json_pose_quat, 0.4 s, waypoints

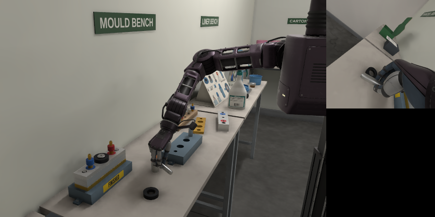R 494 44 86, 2 4 -100, 48 88 4, 10, tips 12 28 104, 19 50 105, 4 51 105, -8 36 47, -18 35 43. Base. Camera 365 852 559, 14 -94 -32, -99 -15 0
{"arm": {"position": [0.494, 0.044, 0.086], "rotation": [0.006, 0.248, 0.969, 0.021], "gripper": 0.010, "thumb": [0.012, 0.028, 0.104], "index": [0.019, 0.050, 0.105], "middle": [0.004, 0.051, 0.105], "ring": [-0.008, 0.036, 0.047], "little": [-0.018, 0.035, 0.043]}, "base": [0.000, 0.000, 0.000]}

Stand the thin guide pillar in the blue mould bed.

{"arm": {"position": [0.483, -0.017, 0.103], "rotation": [0.223, 0.179, 0.958, -0.027], "gripper": 0.000, "thumb": [0.014, 0.045, 0.098], "index": [0.018, 0.043, 0.102], "middle": [0.004, 0.042, 0.101], "ring": [-0.009, 0.036, 0.047], "little": [-0.018, 0.034, 0.043]}}
